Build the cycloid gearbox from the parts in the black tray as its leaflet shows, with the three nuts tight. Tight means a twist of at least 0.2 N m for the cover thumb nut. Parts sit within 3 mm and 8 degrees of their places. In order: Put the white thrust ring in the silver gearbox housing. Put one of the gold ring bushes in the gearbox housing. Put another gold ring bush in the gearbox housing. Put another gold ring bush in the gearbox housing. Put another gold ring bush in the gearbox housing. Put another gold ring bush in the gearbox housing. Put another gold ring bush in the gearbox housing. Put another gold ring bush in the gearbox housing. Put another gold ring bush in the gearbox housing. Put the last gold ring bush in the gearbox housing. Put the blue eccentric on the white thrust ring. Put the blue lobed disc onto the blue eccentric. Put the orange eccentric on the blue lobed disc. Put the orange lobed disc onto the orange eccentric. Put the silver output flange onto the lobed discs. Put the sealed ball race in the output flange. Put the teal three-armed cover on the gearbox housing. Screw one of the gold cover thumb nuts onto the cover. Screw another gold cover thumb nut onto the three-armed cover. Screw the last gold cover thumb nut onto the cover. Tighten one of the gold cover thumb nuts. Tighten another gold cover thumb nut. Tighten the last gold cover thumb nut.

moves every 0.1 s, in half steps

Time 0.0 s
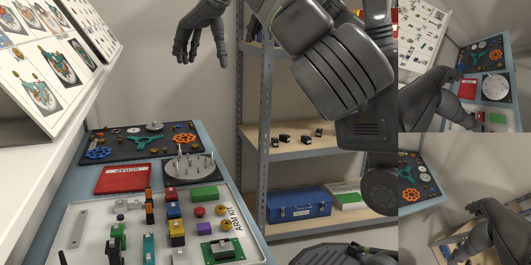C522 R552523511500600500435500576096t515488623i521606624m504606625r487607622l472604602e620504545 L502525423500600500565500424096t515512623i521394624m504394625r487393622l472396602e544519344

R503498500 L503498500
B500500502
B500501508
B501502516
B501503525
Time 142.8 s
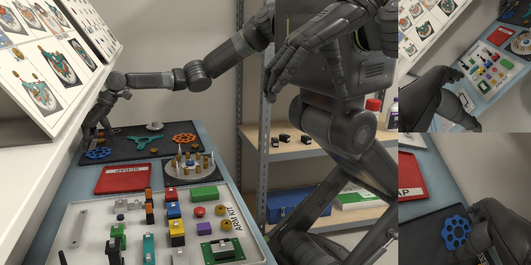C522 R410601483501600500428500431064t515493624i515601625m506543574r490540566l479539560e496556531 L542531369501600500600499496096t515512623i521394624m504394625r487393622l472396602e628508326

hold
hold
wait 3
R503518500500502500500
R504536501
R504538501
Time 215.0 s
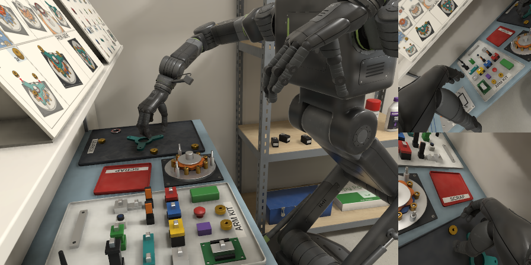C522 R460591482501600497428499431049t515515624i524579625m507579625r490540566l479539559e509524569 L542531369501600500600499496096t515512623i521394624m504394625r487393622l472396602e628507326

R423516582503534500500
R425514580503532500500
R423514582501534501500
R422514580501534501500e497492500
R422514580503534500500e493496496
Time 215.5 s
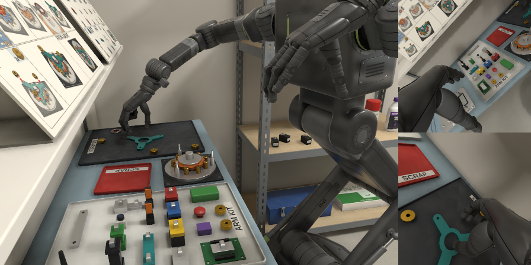C522 R438596505500600499409500458049t515515624i524579625m507579625r490540566l479539559e510522571 L542531369501600500600499496096t515512623i521394624m504394625r487393622l472396602e628507326

R422514580503532500500
R423516582503532500500
R423514582501534501500
R423514579501534501500
R428514575501532501500
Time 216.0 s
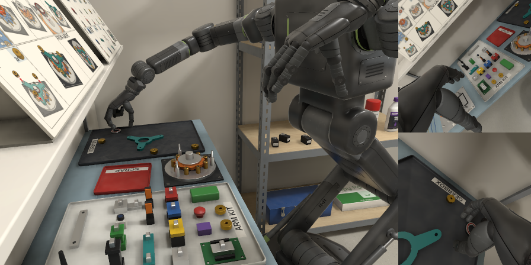C522 R419600526500600499401500486049t515515624i524579625m507579625r490540566l479539559e507524568 L542531369501600500600499496096t515512623i521394624m504394625r487393622l472396602e628508326

R440510562501526501500
R457506545501518501500
R478502523501510501500
hold
hold
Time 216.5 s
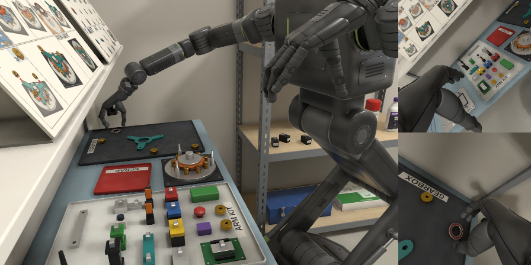C522 R411601534500600500400500497049t515515624i524579625m506579625r490540566l479539559e504527564 L542531369501600500600499496096t515512623i521394624m504394625r487393622l472396602e628508326

hold
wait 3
R500498497
hold
hold
hold
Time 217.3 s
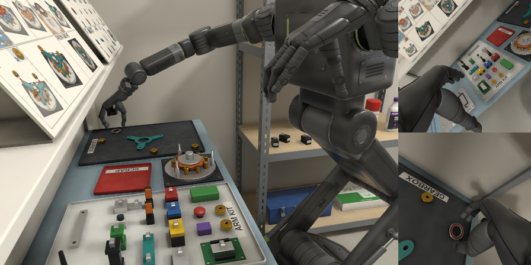C522 R411601534500600500400500497049t515515624i524579625m506579625r490540566l479539559e504527564 L542531369501600500600499496096t515512623i521394624m504394625r487393622l472396602e628508326

R501518499
R500536497
R499538499
R500524500
hold
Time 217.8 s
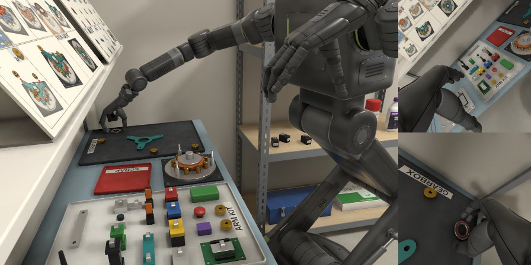C522 R411607533500600500400500497049t515515624i524579625m506579625r490540566l479539559e503530562 L542531369501600500600499496096t515512623i521394624m504394625r487393622l472396602e628508326

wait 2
R500504500t500499500
hold
Rt500507500i500495500m500495500
Rt500511500i500489500m500489500
Rt500503500i500500501m500500501
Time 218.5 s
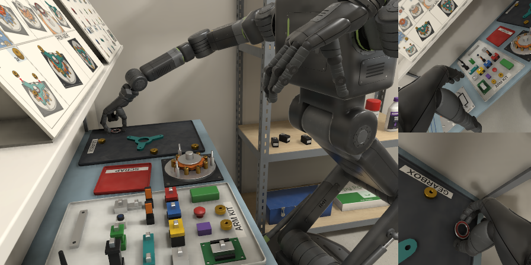C522 R411607533500600500400500497038t515519625i524572625m506572625r490540566l479539559e503530562 L542531369501600500600499496096t515512623i521394624m504394625r487393622l472396602e628508326

R499504501500500500500t500507499i500499500m500499500r500500498l500500498
Rt500508499i500499499m500499499r500500497
Rr500500497l501500497
Rr500500497
Rr500500497l501501498
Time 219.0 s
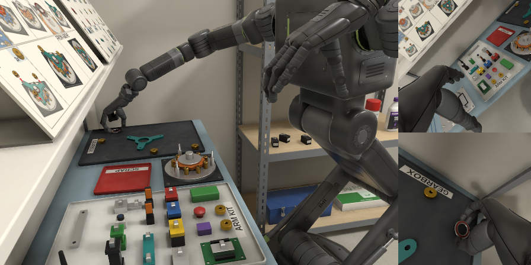C522 R411607533500600500400500497035t515522624i524572625m506573625r490540562l479539556e502530562 L542531369501600500600499496096t515512623i521394624m504394625r487393622l472396602e628508326

R500502500m500498500r500501498l500501498
Ri500498500r500501498
R500500500l500500499
Rm500497499r499501499
hold
Rt501505499
R500498500
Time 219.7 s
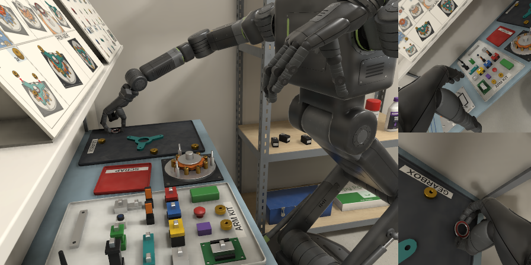C522 R411607533500600500400500497035t515522624i524572625m506572625r490541559l479540554e503530562 L542531369501600500600499496096t515512623i521394624m504394625r487393622l472396602e628508326

R500496500
R500492500
R500486500
hold
hold
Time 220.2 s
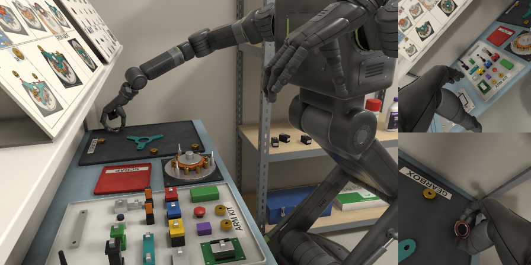C522 R411606533500600500400500497034t516523624i524572625m506572625r490541559l479540554e503529563 L542531369501600500600499496096t515512623i521394624m504394625r487393622l472396602e628508326

hold
R504482493e501486504
R514466483
R539462460500496500500
R564474434500492497500
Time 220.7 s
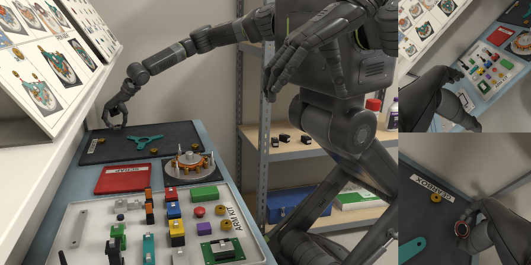C522 R416600528500600500400500495034t516523624i524572625m506572625r490541559l479540554e504526565 L542531369501600500600499496096t515512623i521394624m504394625r487393622l472396602e628507326

R578480417499492499500
R581480414499492499500
R581480414500492500500
R581482414499492499500
R581482414499492499500
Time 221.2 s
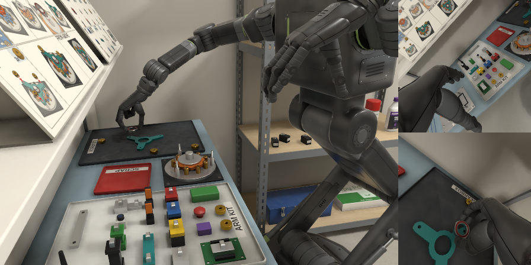C522 R437596506500600499401500489034t516523624i524572625m506572625r490541559l479540554e508525569 L542531369501600500600499496096t515512623i521394624m504394625r487393622l472396602e628507326

R581480414500492497500e490504490
R581482414500492497500e484506485
R579482413499492499500t499505499i499498500e480510481
R581482414499492499500
R581482414499492499500
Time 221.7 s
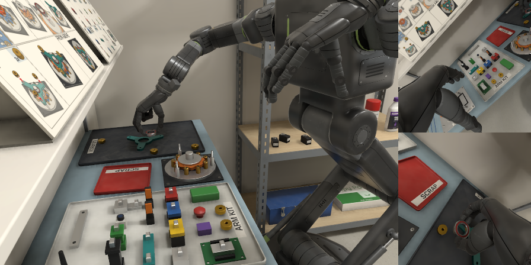C522 R457591484501600499402500482034t515523624i524572625m506572625r490541559l479540554e505527565 L542531369501600500600499496096t515512623i521394624m504394625r487393622l472396602e628508326

R581482414499492499500
R581486414500492497500
R581490414501492499500e459534436
R579494413500492500500e459536424
R579498413500492500500t501502500i500499500m500499500e462542416
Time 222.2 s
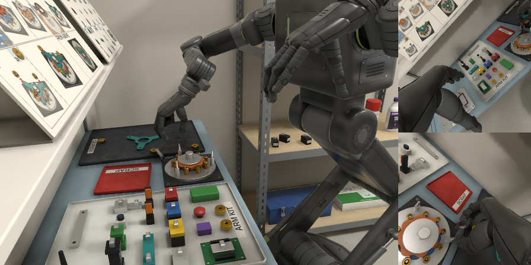C522 R476588464501600498403501476028t515527623i523570625m506570624r490541559l479540554e495535551 L542531369501600500600499496096t515512623i521394624m504394625r487393622l472396602e628507326

R496500504500500500500t500498501m500500501r500499507l500499506e501498504
Ri500501500m500502501
Rt500503500i500499500m500499500r500500503l500500502
Ri500498500r500500497l501500497
Rr500500497l501500497
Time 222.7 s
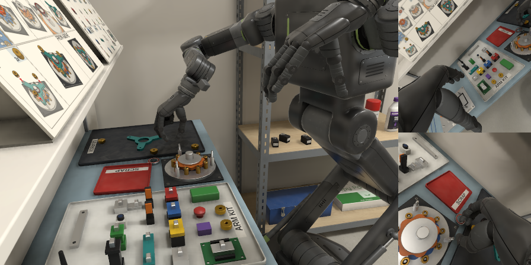C522 R475588465501600498403501476025t515529624i523569625m506569625r490541564l478539558e496535551 L542531369501600500600499496096t515512623i521394624m504394625r487393622l472396602e628507326

Rt500503500i500498500m500498500r500500497l501501498
R480504500500504500500t500497501i501501501m500501501r501500500l501500500
R453510502500510500500t500496501i501500501m500499501r500500502l500500502
R429518501501514501500
R414522500501516501500r500500502l500500502
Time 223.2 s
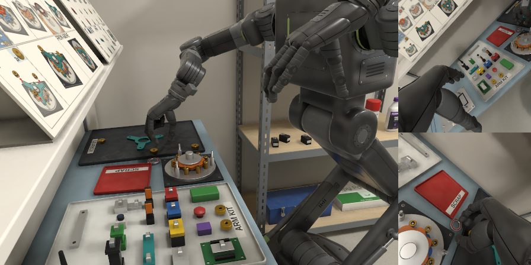C522 R467591465501600499402501481026t515527625i524568626m506568625r490540564l479540558e495536549 L542531369501600500600499496096t515512623i521394624m504394625r487393622l472396602e628507326

R418534501501516501500r500500502l500500502
R432548501501514501500r500500502
R459556502501508501500e495518479
R482554502501504501500
R496538501
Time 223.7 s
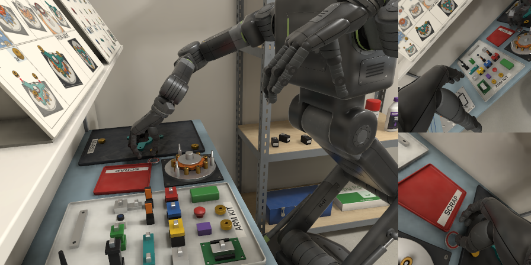C522 R453603465500600500400500491026t515527625i524568626m506568625r490540566l478540560e493540544 L542531369501600500600499496096t515512623i521394624m504394625r487393622l472396602e628507326

R501518501
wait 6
R499500501
hold
hold
R499506501
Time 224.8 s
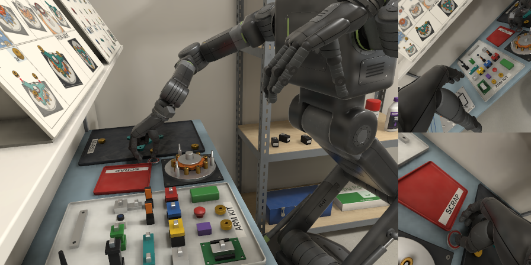C522 R453605465500600500400500491026t515527625i524568626m506568625r490540566l478540560e494541544 L542531369501600500600499496096t515512623i521394624m504394625r487393622l472396602e628507326

R496514501
R494518503
R490514504
R485506504
R480500503
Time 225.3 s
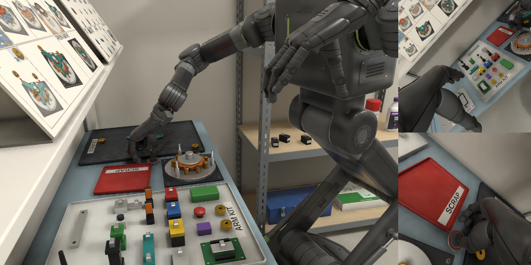C522 R451608466500600501400500491026t515526625i524567626m506568625r490540566l478540560e494542543 L542531369501600500600499496096t515512623i521394624m504394625r487393622l472396602e628507326

R477498503
R477498500
R483494500
R492488500
R503478500
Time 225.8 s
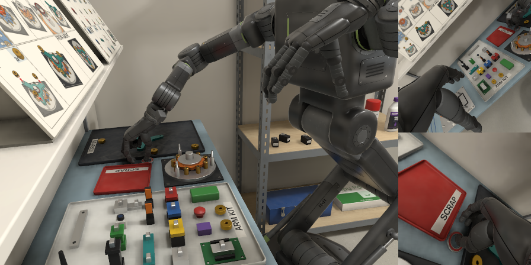C522 R447607466500600500400500491026t515526625i524567626m506568625r490540566l478540560e493542543 L542531369501600500600499496096t515512623i521394624m504394625r487393622l472396602e628507326

R514470500
R525470502
R531478505
R523488505
R510496501
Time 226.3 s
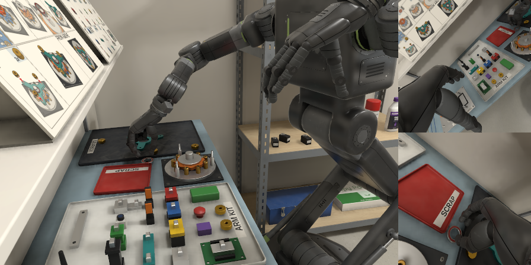C522 R452601466500600500400500491026t515526625i524567626m506568625r490540566l478540560e494540545 L542531369501600500600499496096t515512623i521394624m504394625r487393622l472396602e628507326

hold
hold
hold
R503502500500496497500t500498500i500502500m500502500e499492501
R504506501500492494500t500492500i500507500m500507500
R503510503t500489500i500510500m500510500
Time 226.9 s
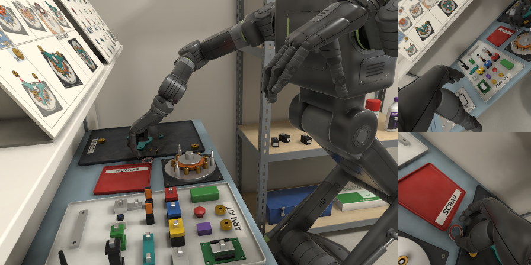C522 R453602466501600501401501489029t515525625i524569626m506569625r490540566l478540560e494539545 L542531369501600500600499496096t515512623i521394624m504394625r487393622l472396602e628507326

R501514501m500508500
R500518500
R500520500
R501520501
R501516501
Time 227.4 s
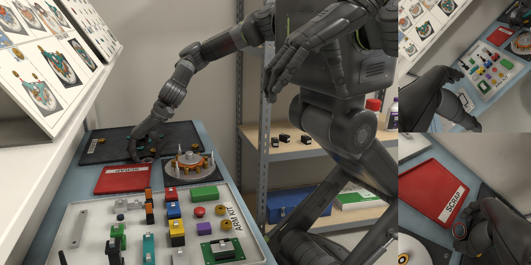C522 R453607466503600501401503487048t515515625i524578626m507578625r490540566l478540560e494541545 L542531369501600500600499496096t515512623i521394624m504394625r487393622l472396602e628507326

R500512500
R500510500
hold
Ri500502500
hold
Rm500501500
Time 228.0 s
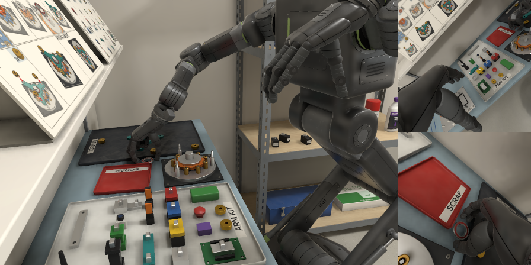C522 R453608466502600500401502488047t515515625i524577625m506578625r490540566l478540560e495542545 L542531369501600500600499496096t515512623i521394624m504394625r487393622l472396602e628507326

Ri500502500
R501506501500500500500t500507500i500495500m500495500
R501504501500500503500t500511500m500489500
Rt500505500i500495500
Rt500505500i500495500m500495500
R501504501t500500499i500495500m500501500
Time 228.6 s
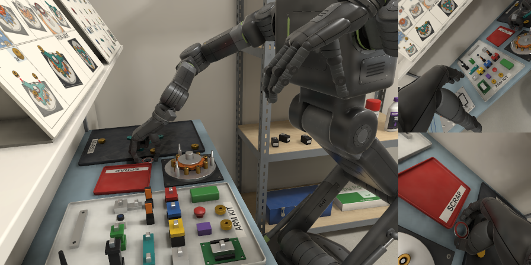C522 R453608466500600500401500488036t515520625i524571625m506570626r490540566l478540560e495542545 L542531369501600500600499496096t515512623i521394624m504394625r487393622l472396602e628507326

Rt500505499i500499500m500498499r500500499 L499498501
Rt501508499i500499500m500496499r500500497l500500498
Rt501508499l501500497
Rt501508499i500498499m500495499r500500497
Rr500500497l501501498
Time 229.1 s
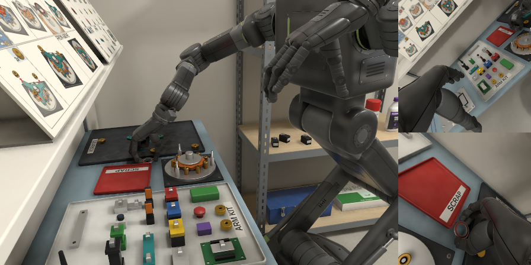C522 R453608466500600500401500488034t515521625i524570626m506571625r490540563l479540557e495542545 L542531369501600500600499496096t515512623i521394624m504394625r487393622l472396602e628507326

R500502503500500500500r500500497l500500498
hold
Rr500501498l500500498
hold
R500500503
Rt500508499r499501499l500501499
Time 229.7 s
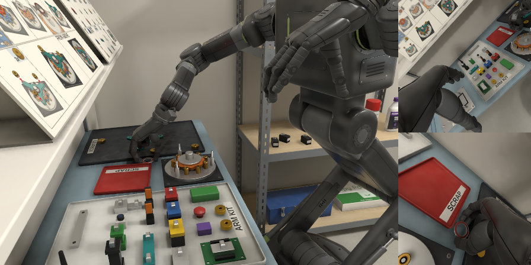C522 R453608466500600500401500488034t515521625i524570625m506570625r490541559l479540554e495542545 L542531369501600500600499496096t515512623i521394624m504394625r487393622l472396602e628507326

R500498500
R500496500
R500494500
R499490501
R499486501
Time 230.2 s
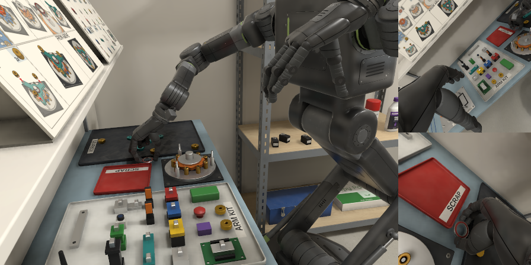C522 R453608466500600500401500488034t515522625i524570625m506571626r490542558l478541553e495542545 L542531369501600500600499496096t515512623i521394624m504394625r487393622l472396602e628507326

R500484500
R501488501
hold
hold
hold
R506484497
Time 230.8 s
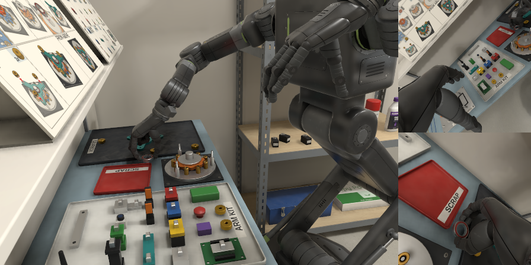C522 R453605466500600500401500488034t515522625i524570625m506571626r490542558l478541553e495541546 L542531369501600500600499496096t515512623i521394624m504394625r487393622l472396602e628507326

R511468494
R518456493e492482500
R521456493t499507498m500494498
R525456491
R530460487
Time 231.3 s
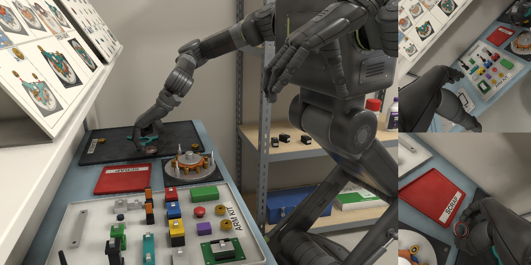C522 R458596464500600500401500488034t515521624i524570625m507570625r490542558l478541553e493538546 L542531369501600500600499496096t515512623i521394624m504394625r487393622l472396602e628507326

R538466484
R546474481
R552482478500498500500
R553488477500494500500
R555494478501492499500
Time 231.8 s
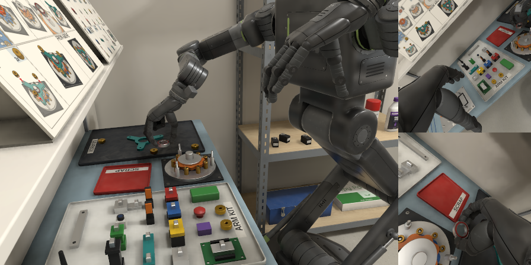C522 R469590459500600500401500486034t515521624i524570625m507570625r490542558l478541553e492539542 L542531369501600500600499496096t515512623i521394624m504394625r487393622l472396602e628507326

R553498477501492499500
R551502479501494499500e493510476
R546506481500494500500
R542506482
R542508482
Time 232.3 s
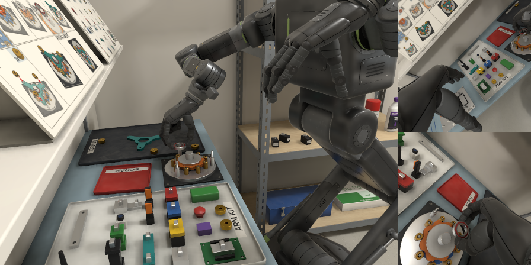C522 R482591454500600500402500481034t515521624i524570625m507570625r490542558l478541553e491542536 L542531369501600500600499496096t515512623i521394624m504394625r487393622l472396602e628507326

R537508485
R528508488
R515504496
hold
hold
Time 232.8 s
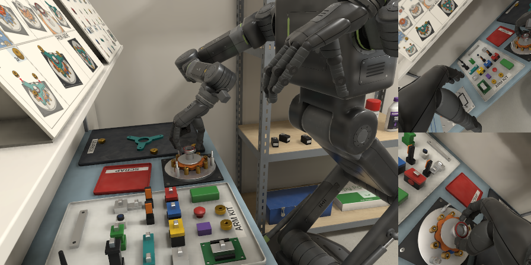C522 R488592451500600500402500481034t515521624i524570625m507570625r490542558l478541553e491546532 L542531369501600500600499496096t515512623i521394624m504394625r487393622l472396602e628507326

hold
R500500500
R499500499
R499502499
R499506501
R499510501
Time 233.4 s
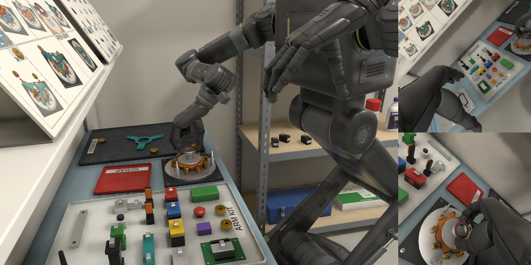C522 R488593451500600500402500481034t515521624i524570625m507570625r490542558l478541553e491546532 L542531369501600500600499496096t515512623i521394624m504394625r487393622l472396602e628507326

R499512501
R500510500
R501510501
R501510501
R499510501
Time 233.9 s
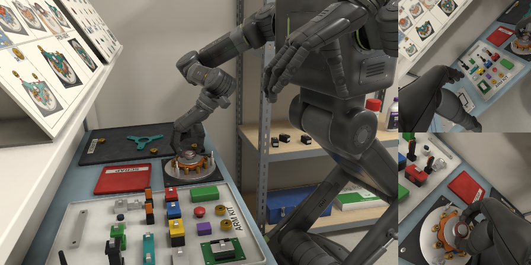C522 R488596451500600500402500481034t515521624i524570625m507570625r490542558l478541553e492548532 L542531369501600500600499496096t515512623i521394624m504394625r487393622l472396602e628507326

R499510501
R499510501t501507499
R500510503
R499510501
R499508501
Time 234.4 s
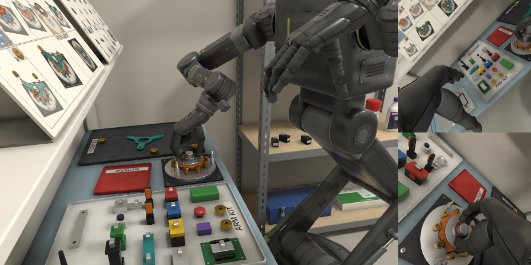C522 R488598451500600500402500481034t515521624i524570625m507570625r490542558l478541553e493549533 L542531369501600500600499496096t515512623i521394624m504394625r487393622l472396602e628507326

R499498501
hold
hold
hold
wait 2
Rt500505499i500499500m500496499
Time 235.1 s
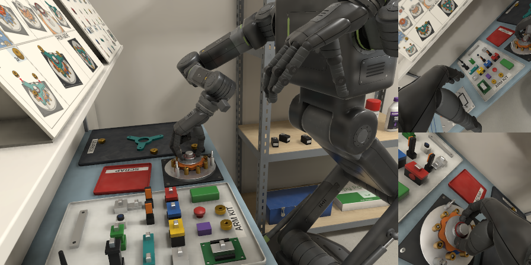C522 R488598451500600500402500481034t515521624i524570625m507570625r490542558l478541553e493549533 L542531369501600500600499496096t515512623i521394624m504394625r487393622l472396602e628507326

R500496500t500501500i500499500m500499500
Rt500499500i500501500m500501500
R500492500t500499500i500502500m500502500
R499480501t500498500i500503500m500502500
R499470501t500497500i500503500m500503500
